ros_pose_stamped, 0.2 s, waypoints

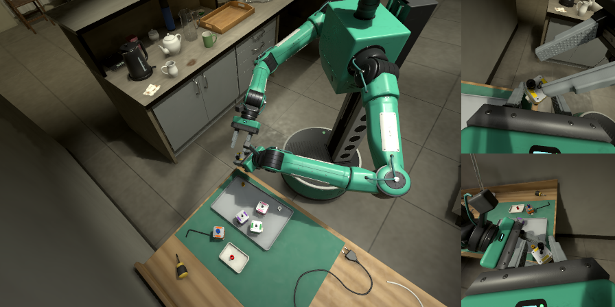R 612 377 984, 40 73 -55, 87 -50 -2, 45. L 609 385 914, 56 -55 -62, -70 -72 0, 54. Camera 608 938 1735, 4 -58 -81, -99 6 -10
right_pose: {position: {x: 0.6115, y: 0.3774, z: 0.9841}, orientation: {x: -0.764, y: -0.437, z: -0.406, w: 0.246}}
right_gripper: {position: 0.0448}
left_pose: {position: {x: 0.6088, y: 0.3849, z: 0.9142}, orientation: {x: 0.835, y: -0.339, z: 0.401, w: 0.165}}
left_gripper: {position: 0.0544}

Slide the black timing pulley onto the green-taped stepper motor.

right_pose: {position: {x: 0.6188, y: 0.3907, z: 0.9646}, orientation: {x: -0.764, y: -0.439, z: -0.403, w: 0.245}}
right_gripper: {position: 0.0232}
left_pose: {position: {x: 0.6086, y: 0.3851, z: 0.9149}, orientation: {x: 0.835, y: -0.338, z: 0.402, w: 0.165}}
left_gripper: {position: 0.0445}
